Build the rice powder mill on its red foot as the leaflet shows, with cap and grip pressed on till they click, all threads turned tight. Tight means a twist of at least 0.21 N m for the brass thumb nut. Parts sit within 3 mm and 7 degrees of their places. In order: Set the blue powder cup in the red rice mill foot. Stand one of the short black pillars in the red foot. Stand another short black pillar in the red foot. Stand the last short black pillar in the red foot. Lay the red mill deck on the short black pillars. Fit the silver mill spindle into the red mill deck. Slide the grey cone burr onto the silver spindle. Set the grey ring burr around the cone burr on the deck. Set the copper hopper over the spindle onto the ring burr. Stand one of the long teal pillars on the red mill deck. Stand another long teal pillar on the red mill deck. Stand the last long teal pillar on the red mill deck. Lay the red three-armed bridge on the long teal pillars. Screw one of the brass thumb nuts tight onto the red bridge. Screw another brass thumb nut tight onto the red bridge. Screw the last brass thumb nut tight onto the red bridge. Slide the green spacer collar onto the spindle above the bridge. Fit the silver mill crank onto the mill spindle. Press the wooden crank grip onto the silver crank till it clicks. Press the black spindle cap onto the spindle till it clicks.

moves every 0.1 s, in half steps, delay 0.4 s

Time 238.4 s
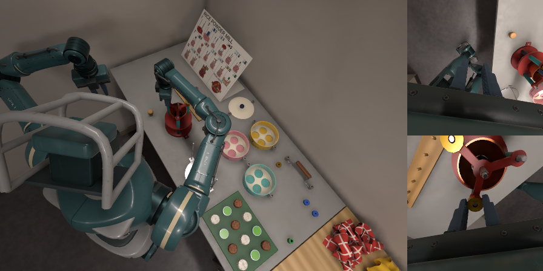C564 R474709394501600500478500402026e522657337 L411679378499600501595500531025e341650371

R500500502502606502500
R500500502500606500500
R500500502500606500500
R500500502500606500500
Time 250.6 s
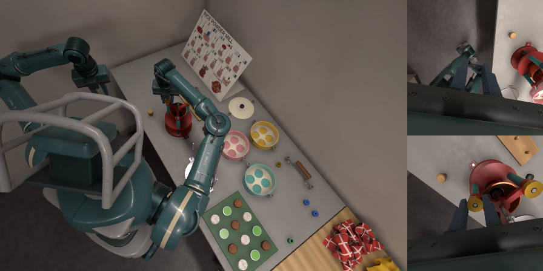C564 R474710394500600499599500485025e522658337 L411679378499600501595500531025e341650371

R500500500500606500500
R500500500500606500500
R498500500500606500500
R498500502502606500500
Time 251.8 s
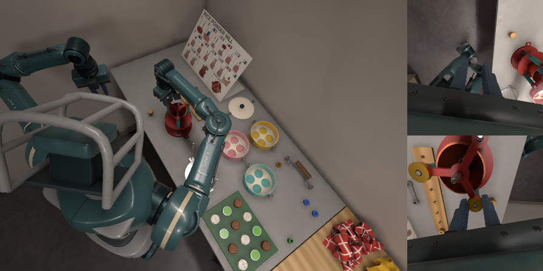C564 R474710394500600499422500438025e522657337 L411679378499600501595500531025e341650371

R501500504502536500500
R501500504502536500500
R501500504502540500500
R501500504502564500500
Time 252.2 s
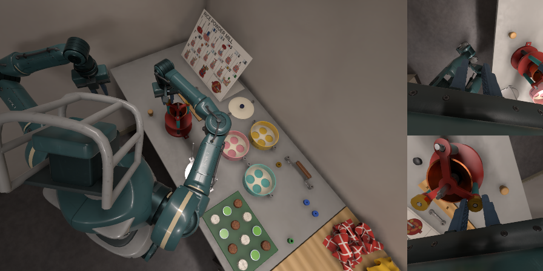C564 R474710394500600499403500478025e522657337 L411679378499600501595500531025e341650371

R501500504502590500500
R501500504502602500500
R503500504502604500500
R503500504502606500500
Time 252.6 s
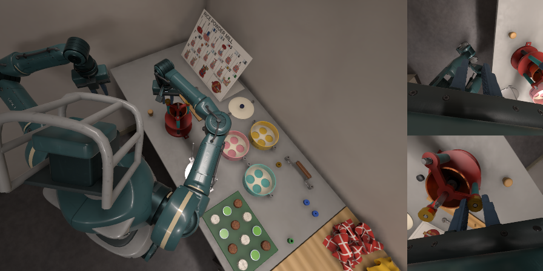C564 R474710394500600499401500512025e522656337 L411679378499600501595500531025e341650371

R503500504502606500500
R503502504502606500500
R503502504502606500500
R503502504502606500500
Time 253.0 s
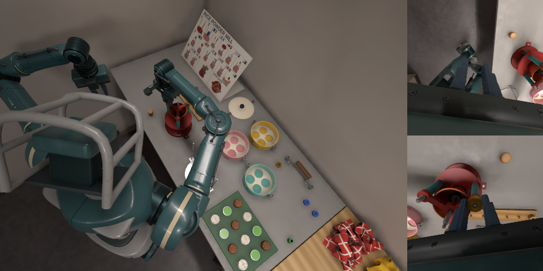C564 R474710394500600499436500577025e522655337 L411679378499600501595500531025e341650371

R502500502500602500500
R504500501500578500500
R504500501500550500500
R504500501500526500500
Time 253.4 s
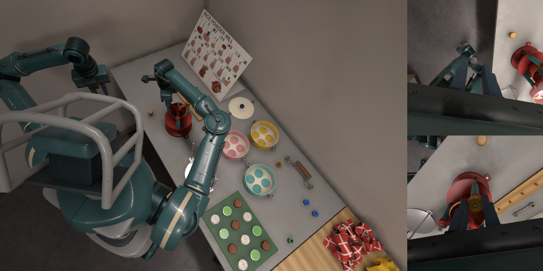C564 R474710394500600500509500600025e522654337 L411679378499600501595500531025e341650371

hold
hold
R502500502500484500510
R502500502500464500509
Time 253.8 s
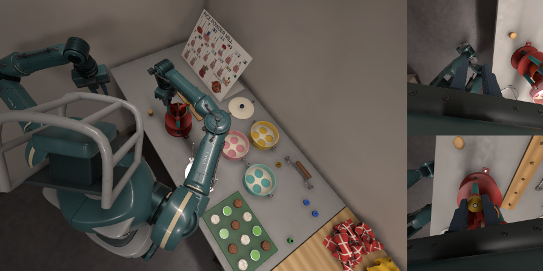C564 R474710394500600500548500588025e522654337 L411679378500600501595500531025e341650371

R502502500500434500500
R500502500500408498500
R500500500500396498500
R500500500500396500500
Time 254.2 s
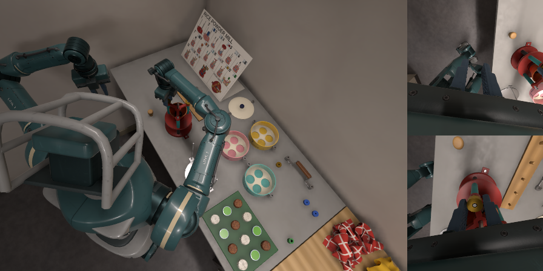C564 R474710394500600500538500592034e522654337 L411679378499600501595500531025e341650371

R500500500500396500500
R500500500500394500500
R500500500500394500500
R500500500500394500500
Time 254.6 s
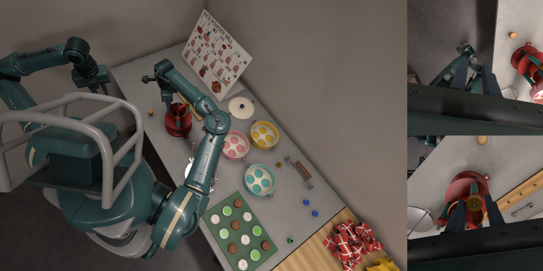C564 R474710394500600500468500595034e522655337 L411679378499600501595500531025e341650371

R500500500500394500500
R500500500500394500500
R500500500500394500500
R500500500500394500500
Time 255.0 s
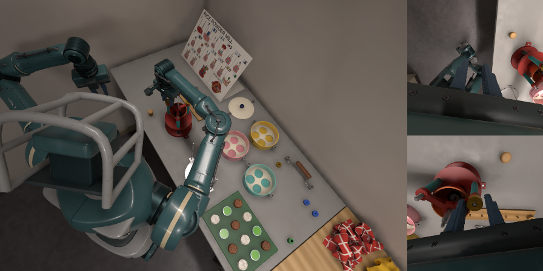C564 R474710394500600500411500545034e522656337 L411679378499600501595500531025e341650371

R500500500500396500500
R500500500500396500500
R500500500500394500500
R500500500500394498500
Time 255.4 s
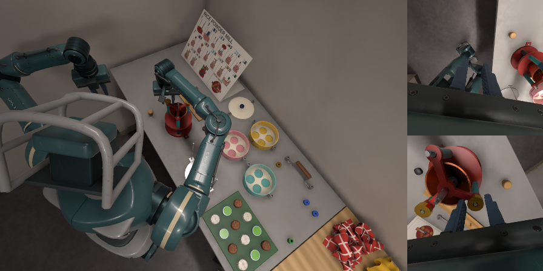C564 R474710394500600500405500469034e522657337 L411679378499600501595500531025e341650371

R500500500500394498500
R500500500500394500500
R500500500500394500500
R500500500500396500500
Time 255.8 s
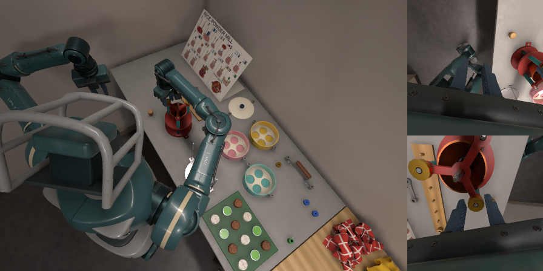C564 R474710394500600500454500411034e522657337 L411679378499600501595500531025e341650371

R498500500500396500500
R500500500500394500500
R500500500500394500500
R500500500500394500500
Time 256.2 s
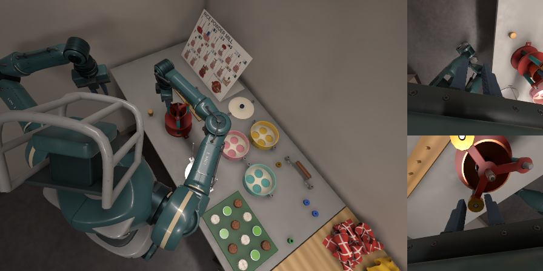C564 R474710394501600500529500404034e522658337 L411679378499600501595500531025e341650371

R500500500500394500500
R500500500500400498500
R500500500500422498500
R500500500500452500483
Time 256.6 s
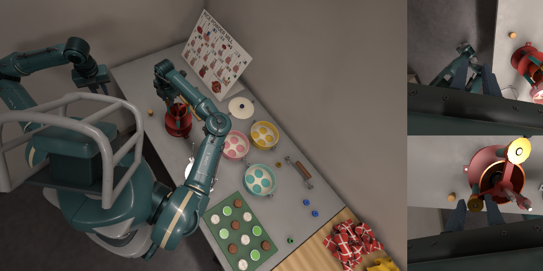C564 R474710394500600500588500452034e522658337 L411679378499600501595500531025e341650371

R500500500500492500500
R500500500500526500500
R500500500500564500500
R500500500500592500500
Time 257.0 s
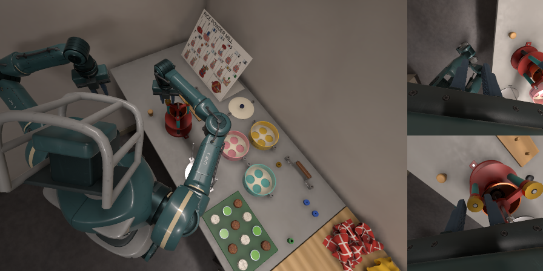C564 R474710394500600500600500507031e522659337 L411679378499600501595500531025e341650371

R500500500500602500500
R500500500500604500500
R500500500500606502500
R500500500500606502500
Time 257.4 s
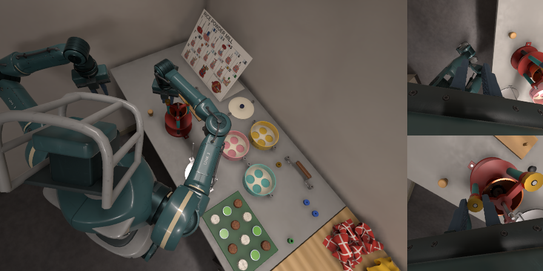C564 R474710394501600500594500467026e522658337 L411679378499600501595500531025e341650371

R500500500500606500500
R498500500500606500500
R498500502500606500500
R498500502500606502500
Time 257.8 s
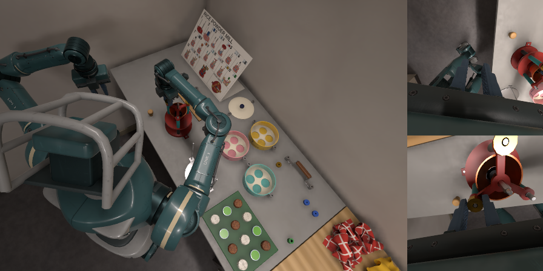C564 R474710394500600500545500411026e522658337 L411679378499600501595500531025e341650371

R498500502502606502500
R498500502502606500500
R498500502500606500500
R501500504500606500500
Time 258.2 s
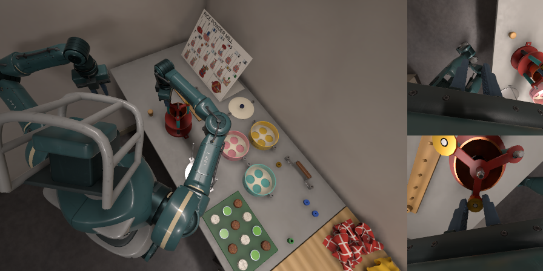C564 R474710394500600499469500405026e522658337 L411679377499600501595500531025e341650371

R501500504502606500500
R501500504502606500500
R501500504502606500500
R501500504502606500500
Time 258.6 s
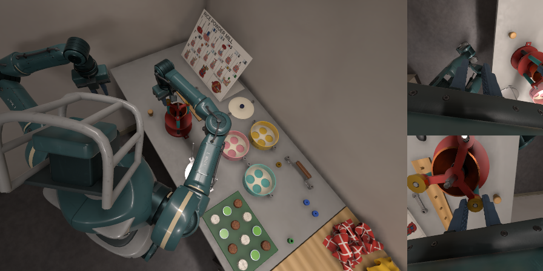C564 R474710394500600499411500454026e522657337 L411679377499600501595500531025e341650371

R501500504502606500500
R501500504500606500500
R503500504500606500500
R503500504502606500500
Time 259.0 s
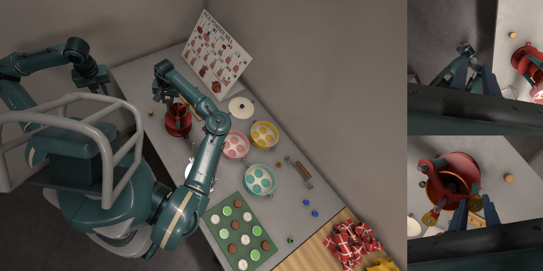C564 R474710394500600500405500530026e522656337 L411679378499600501595500531025e341650371

R503500504502606500500
R502500502502602500500
R500500500500486500500
hold
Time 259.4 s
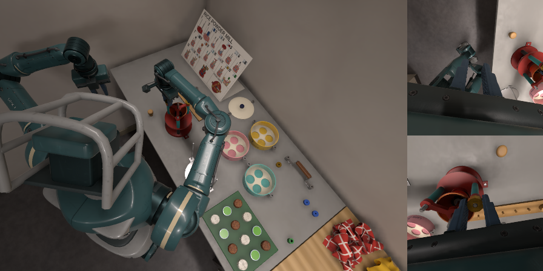C564 R474710394500600499453501588026e522655337 L411679378499600501595500531025e341650371

hold
hold
R500500500500502500500
R500500500500504500490
